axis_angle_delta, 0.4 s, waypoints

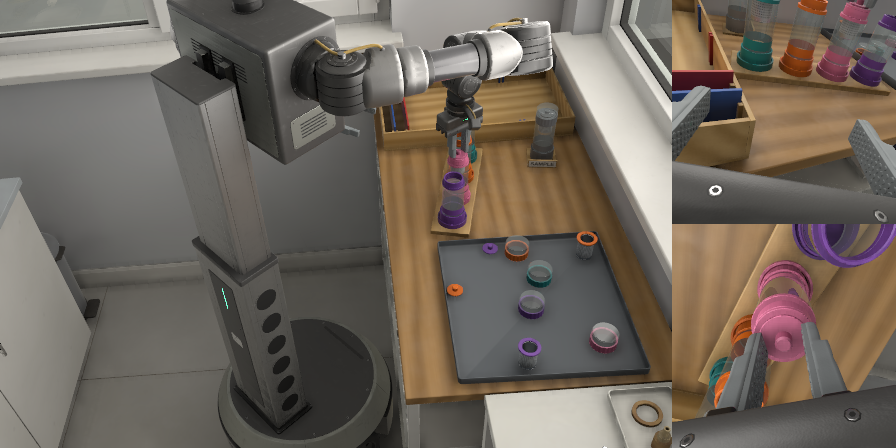R 459 -223 175, 0 0 -100, -98 20 0, 29. L 447 123 113, 38 -91 -17, -92 -39 0, 110. Base. Camera -691 -1180 1305, 45 59 -68, 74 -67 -9

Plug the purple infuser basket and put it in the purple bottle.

right position: -0.2 -0.5 1.8; rotation: 0.00 0.02 -1.00 1.5
left position: 0.0 0.0 0.0
base: 0.0 0.0 0.0
